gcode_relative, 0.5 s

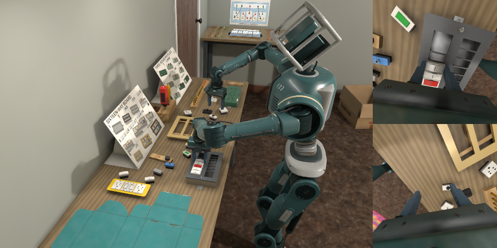R 447 -339 136, -1 0 -100, 95 -30 -1, 73. L 450 87 59, 0 0 -100, -100 0 0, 44. Base. Camera 188 1308 1047, 22 -82 -53, -97 -25 -2

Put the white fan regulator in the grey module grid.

T1 G91 G1 X-0.7 Y-2.8 Z-1.0 A0.0 B0.0 C-0.8 S72.8
T2 G91 G1 X0.1 Y-0.1 Z1.6 A0.0 B0.0 C0.0 S58.7
